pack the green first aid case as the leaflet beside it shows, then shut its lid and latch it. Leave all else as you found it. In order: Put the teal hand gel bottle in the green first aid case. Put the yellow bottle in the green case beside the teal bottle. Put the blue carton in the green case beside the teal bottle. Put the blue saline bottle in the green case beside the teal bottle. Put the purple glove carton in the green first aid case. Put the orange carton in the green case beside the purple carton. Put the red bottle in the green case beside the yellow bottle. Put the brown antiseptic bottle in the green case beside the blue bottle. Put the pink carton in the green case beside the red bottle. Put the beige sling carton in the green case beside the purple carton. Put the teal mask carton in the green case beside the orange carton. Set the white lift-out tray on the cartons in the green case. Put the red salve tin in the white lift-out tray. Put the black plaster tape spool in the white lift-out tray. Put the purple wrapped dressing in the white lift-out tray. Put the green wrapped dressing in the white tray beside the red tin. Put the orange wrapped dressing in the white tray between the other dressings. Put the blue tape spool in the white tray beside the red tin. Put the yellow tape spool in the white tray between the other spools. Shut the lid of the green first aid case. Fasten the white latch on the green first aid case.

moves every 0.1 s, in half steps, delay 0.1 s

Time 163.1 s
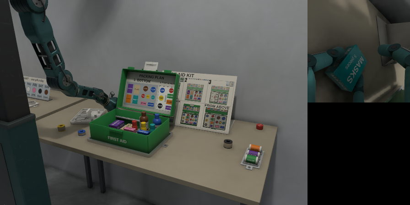C519 R460638611583550524548456424061t500464653i539522653m470518653e394568534

Rt500502499m507496498
Rm507496498
Rt500504498
Rt500506498
Rt500507498
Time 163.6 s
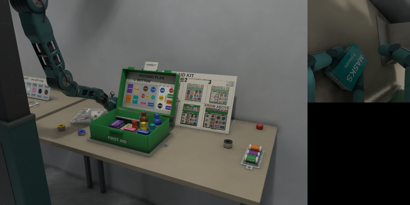C519 R460638611583550524548456424058t500463652i539522653m473516653e394568534

R500498500t500508499
R500492500
R500484500
R496482501500498500500
R492482501500496500500
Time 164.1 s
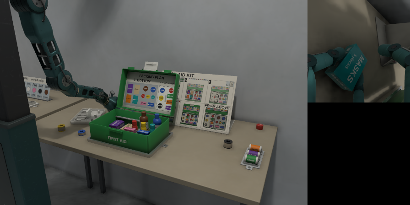C519 R460636611583550524548456424058t500466653i539522653m472516653e393568532

R488488504500492500500
R485496507500486500500
R479500509500482500500
R476500512500480500500
R472500513500478500500
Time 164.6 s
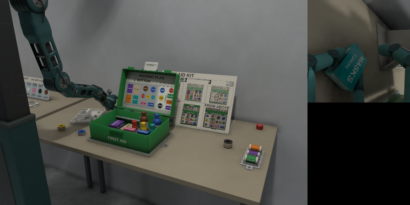C519 R455634613579550535558456431058t500466653i539522653m472516654e391569529

R468500513500476500500
R466500514500474500500
R468498513500474500500
R472500513500476500500
R476502512500480500500
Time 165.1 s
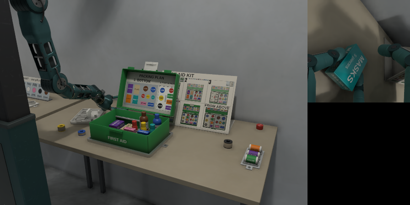C519 R448634617571550550570456444058t500466653i539522653m472516654e390569526

R483508507500486500500
R490516504500492500500
R496518501
R500516500
R500510500
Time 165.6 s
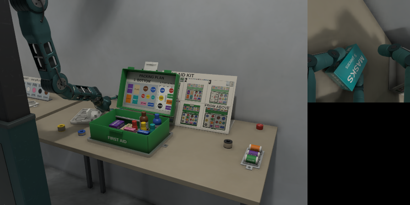C519 R444637619566550556575456450058t500466653i539522653m472516654e391569527

hold
hold
hold
Rt500492500m495503500
hold
Rm495503500
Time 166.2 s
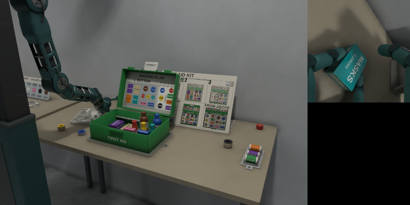C519 R444638619566550556575456450063t500461653i539522653m469518654e391569527

Rt500496500m495503500
Rt500500499m497502499
Rt500501500
Rt500502500m500500499
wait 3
R500482500
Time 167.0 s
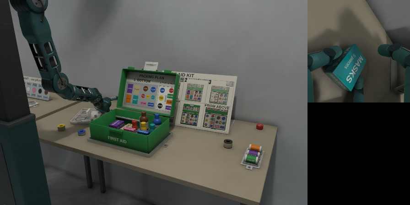C519 R444638619566550556575456450067t500459652i539522653m465520652e391569527

R500464500500500502500
R500454502501506508500
R498458502501514516500
R499464506501524530500
R499474508501536542500
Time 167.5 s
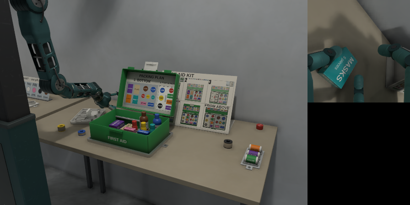C519 R444629619565555552575463445067t500459652i539522653m465520652e389570525

R500480512502544548500
R498486511502548550500
R497488509502552550500
R497490509500554551500
R497492509500554549500
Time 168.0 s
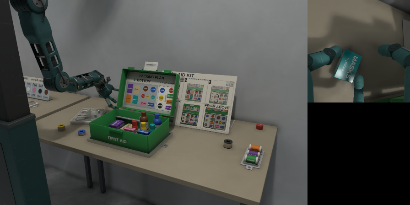C519 R443625621552581528556493417067t500459652i539522653m465520652e393568533

R499494508499554547500
R499496506499556547500
R497500507497558545500
R497502507497560541500
R497504507496560539500
